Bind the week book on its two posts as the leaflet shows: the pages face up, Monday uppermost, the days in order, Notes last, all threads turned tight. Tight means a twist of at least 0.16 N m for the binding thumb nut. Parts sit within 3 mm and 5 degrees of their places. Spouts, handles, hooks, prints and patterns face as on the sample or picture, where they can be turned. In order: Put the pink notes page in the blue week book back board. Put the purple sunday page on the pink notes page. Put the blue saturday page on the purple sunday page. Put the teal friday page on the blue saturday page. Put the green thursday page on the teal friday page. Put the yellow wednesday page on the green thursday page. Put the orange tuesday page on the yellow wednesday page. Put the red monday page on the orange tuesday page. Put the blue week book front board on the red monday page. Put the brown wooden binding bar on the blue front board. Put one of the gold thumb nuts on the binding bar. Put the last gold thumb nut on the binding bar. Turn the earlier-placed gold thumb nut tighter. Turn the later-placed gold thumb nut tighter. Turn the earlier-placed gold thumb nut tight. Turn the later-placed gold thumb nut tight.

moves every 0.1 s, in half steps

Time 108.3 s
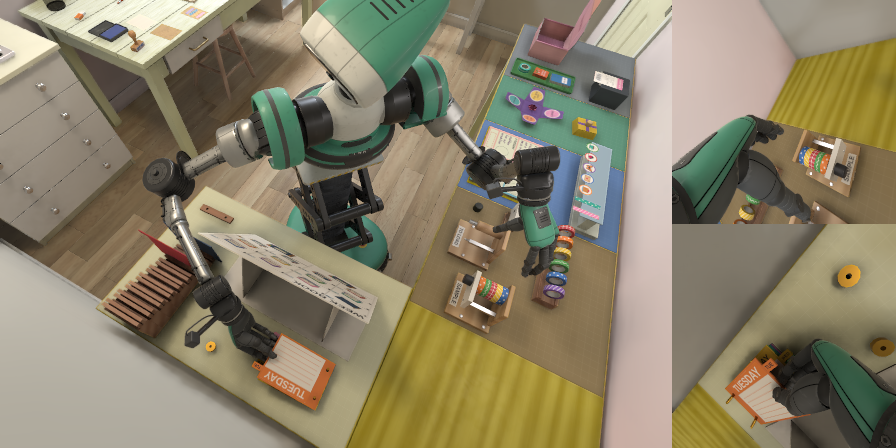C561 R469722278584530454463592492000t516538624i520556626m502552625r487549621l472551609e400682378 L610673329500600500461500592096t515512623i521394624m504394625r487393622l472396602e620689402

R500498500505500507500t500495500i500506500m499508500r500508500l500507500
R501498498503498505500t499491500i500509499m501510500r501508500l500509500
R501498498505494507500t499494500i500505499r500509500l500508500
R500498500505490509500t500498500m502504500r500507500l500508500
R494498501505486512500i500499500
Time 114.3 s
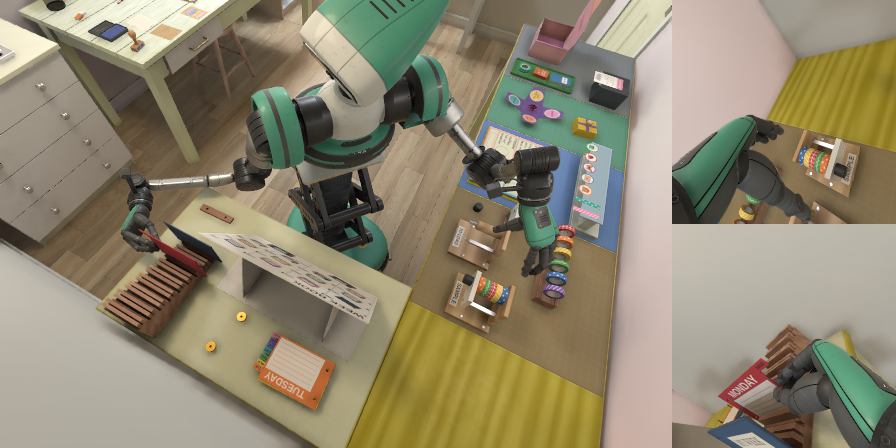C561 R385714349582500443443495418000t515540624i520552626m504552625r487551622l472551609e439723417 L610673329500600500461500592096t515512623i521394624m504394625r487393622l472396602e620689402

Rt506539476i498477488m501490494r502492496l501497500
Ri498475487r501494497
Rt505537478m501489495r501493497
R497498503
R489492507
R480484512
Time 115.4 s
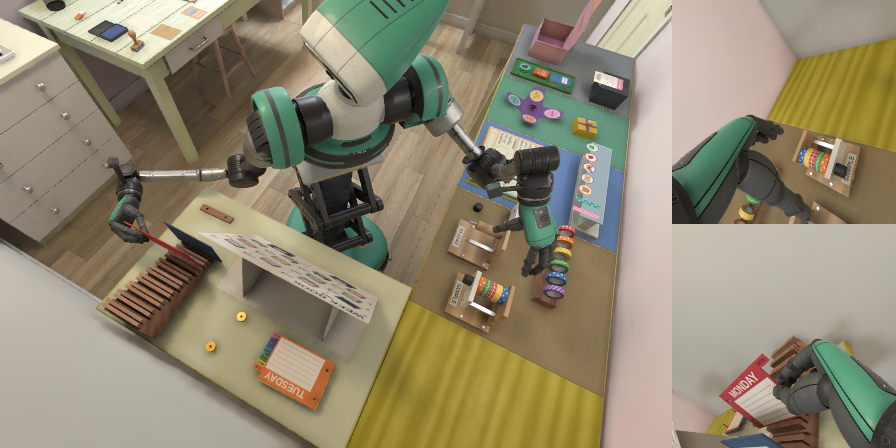C561 R380704351582500443443497418000t516541623i522552626m506551625r488549621l473549609e434720418 L610673329500600500461500592096t515512623i521394624m504394625r487393622l472396602e620689402

R526438477523498485500r501496498
R537444471531498481500
R543454466534498481500
R548462464534498481500
R554466462533498478500
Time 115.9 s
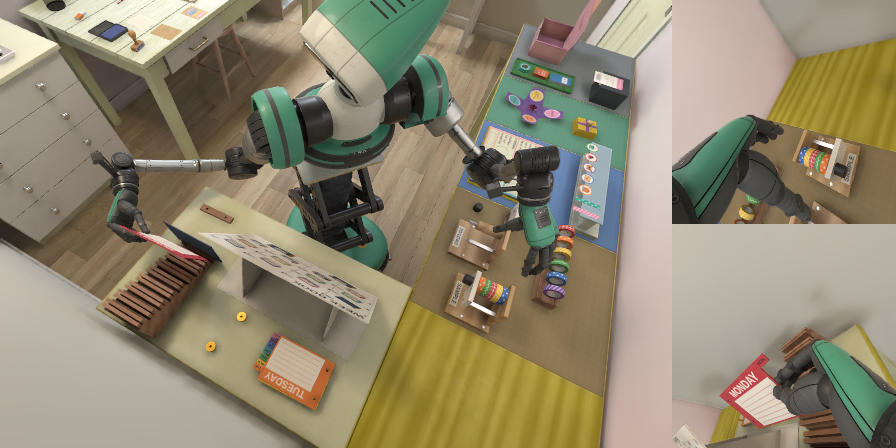C561 R388692344583502445446523419000t516541623i522552626m506551625r488549621l473549609e433717424 L610673329500600500461500592096t515512623i521394624m504394625r487393622l472396602e620689402

R560466461533498478500
R567466459533498478500
R574468457532498480500
R578470455532500480500
R582476453533498478500
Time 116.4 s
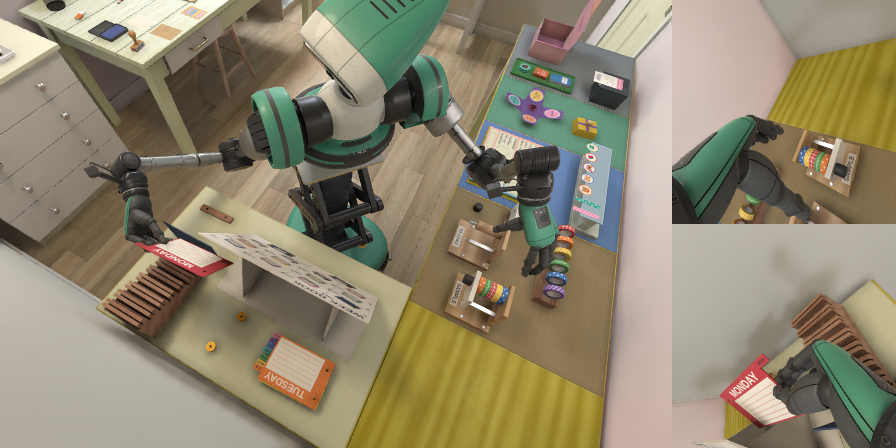C561 R405684334585503447454554430000t516541623i522552626m506551625r488549621l473549609e428713428 L610673329500600500461500592096t515512623i521394624m504394625r487393622l472396602e620689402

R585482450533498478500
R587494447533496478500
R588506443532496480500
R583524439534496481500
R579538435532494483500
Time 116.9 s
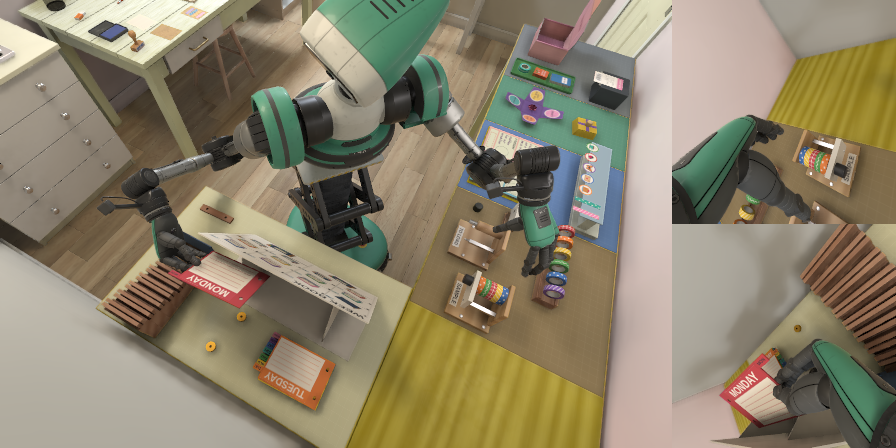C561 R430683319587503451470582451000t516541623i522552626m506551625r488549621l473549609e418707424 L610673329500600500461500592096t515512623i521394624m504394625r487393622l472396602e620689402

R566554432531494484500
R552564427528494484500
R538572422527496489500
R529574420524496493500
R527572419523498498500
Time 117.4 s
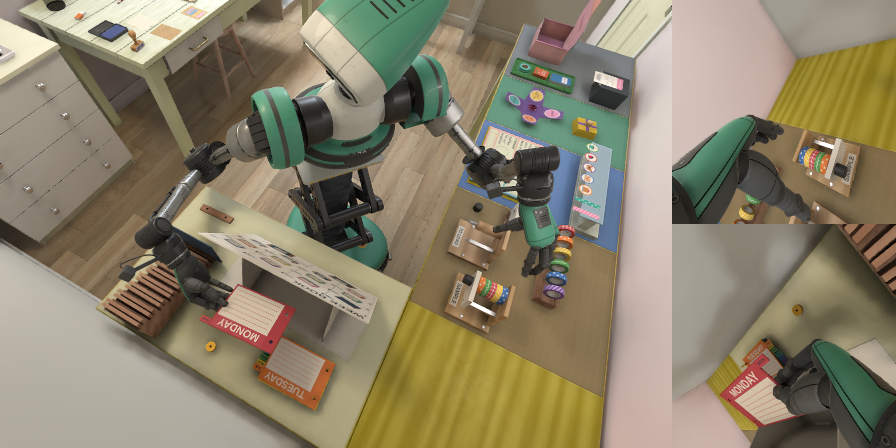C561 R443699300590504456482594472000t516541623i522552626m506551625r488549621l473549609e410703409 L610673329500600500461500592096t515512623i521394624m504394625r487393622l472396602e620689402

R534568417523500501500
R553554422523502506500
R573538430524504509500
R584524445521506512500
R582518456518506512500
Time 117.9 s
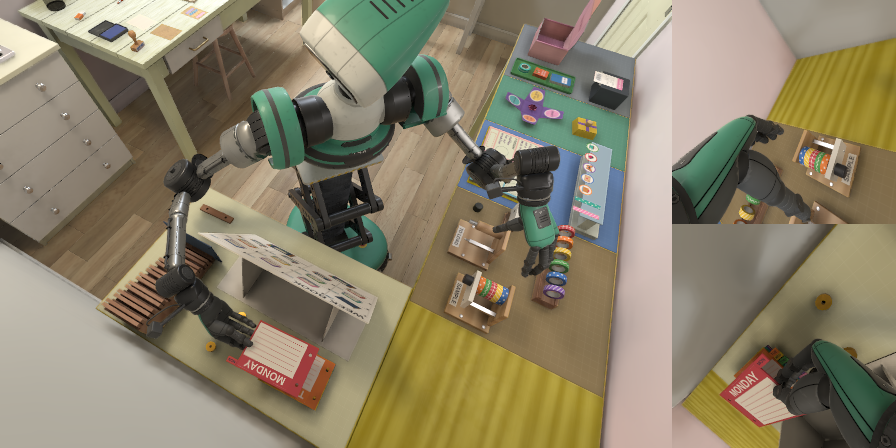C561 R459712282589517458477597492000t516541623i522552626m506551625r488549621l473549609e404695387 L610673329500600500461500592096t515512623i521394624m504394625r487393622l472396602e620689402

R564516472512506510500
R540518483508504506500
R516512493t502537478
hold
hold
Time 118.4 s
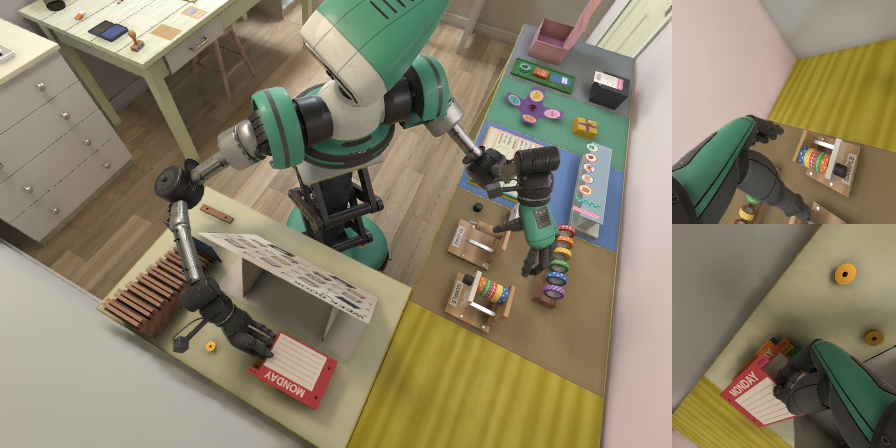C561 R468716278587524457472596499000t516541623i522552626m506551625r488549621l473549609e404690378 L610673329500600500461500592096t515512623i521394624m504394625r487393622l472396602e620689402

hold
R499506502497500503500
R499512504496502505500
R499518504
R499518502497502503500
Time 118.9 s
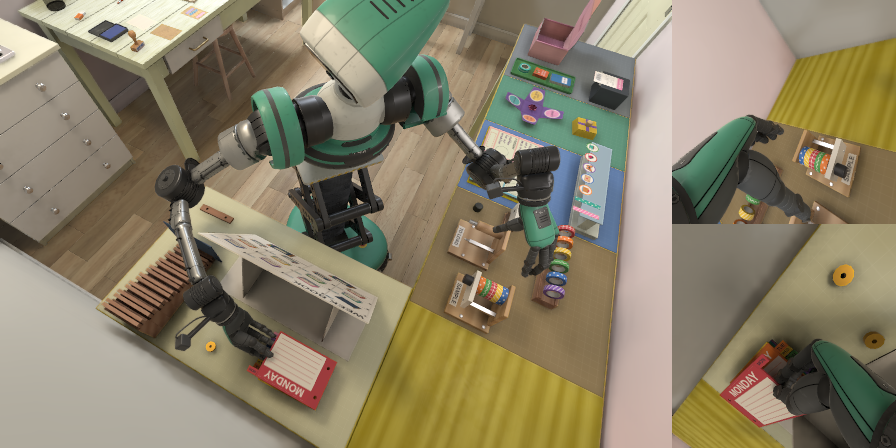C561 R468718278586525455470595498000t516541623i522552626m506551625r488549621l473549609e404691379 L610673329500600500461500592096t515512623i521394624m504394625r487393622l472396602e620689402

R500518500499500502500e497498503
R500516500
R500516500
R500514500
hold
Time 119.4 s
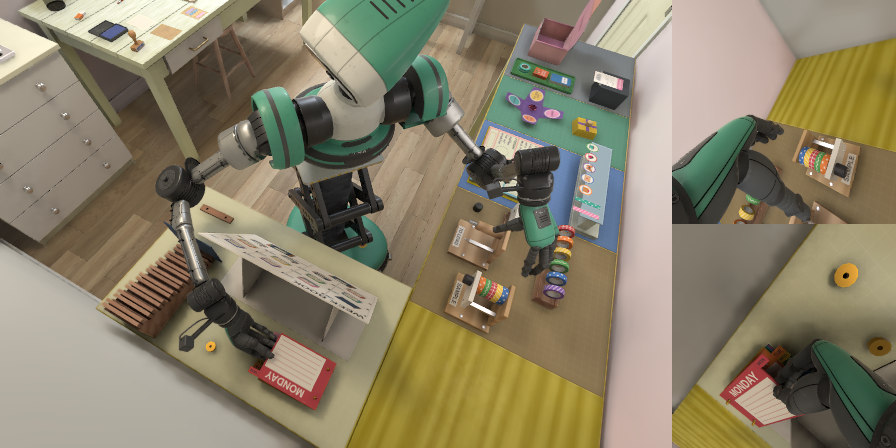C561 R468723278586526455470595497000t516541623i522552626m506551625r488549621l473549609e404691380 L610673329500600500461500592096t515512623i521394624m504394625r487393622l472396602e620689402

hold
hold
R500498500502500501500t500520491i498486494m499495497r500498499
R500498500502500504500t500501500i500499500m500499500r500499500
R500496500502500504500t500499500i500501500m500501500r500501500l500501500
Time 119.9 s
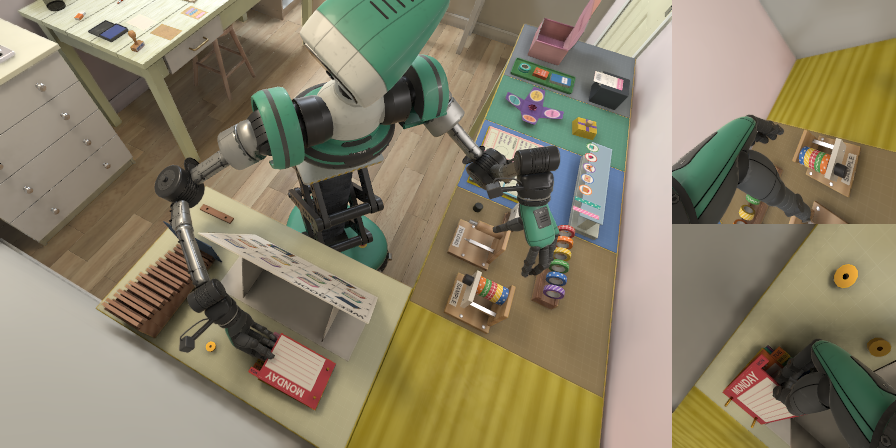C561 R468723278585528456468595498000t516539624i522554627m506551625r488549621l473549609e404690379 L610673329500600500461500592096t515512623i521394624m504394625r487393622l472396602e620689402

R502496501502500504500t500499500i500501500m501502500r500502500l500502500
R502496501503500505500t500499500i500503500m501503500r500503500l500503500
R500496500503500505500t500498500m501503500r500503500l500504500
R500494500503500505500t499493500i500509499m500508500r500511500l499511500
R501496498503500505500t499494500i500507499m498507500r500509500l500510500
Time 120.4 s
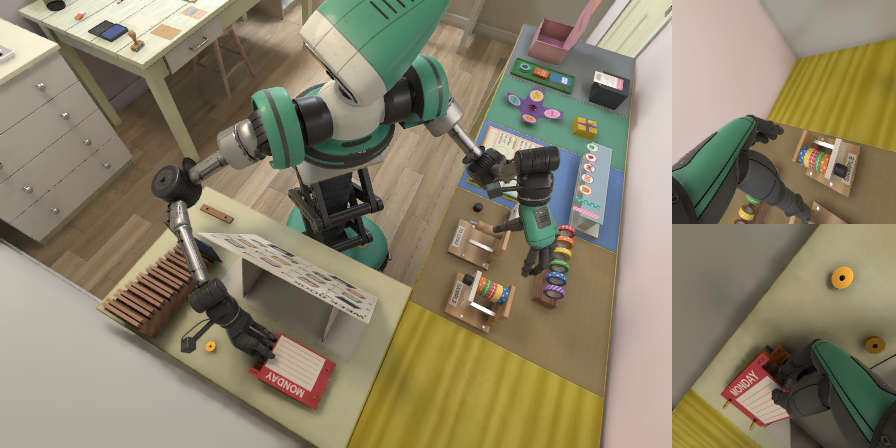C561 R468722278584533456464593500009t516534624i522560626m507558625r488557621l472557609e403688377 L610673329500600500461500592096t515512623i521394624m504394625r487393622l472396602e620689402

R503498500504498508500t499496500i499505499r500508500l500507500
R503500500505494512500i499501500m498502500l500505500
R504500498509488518500m499501500
R500500497508486522500i500499500m499501500
R487498503508490519500
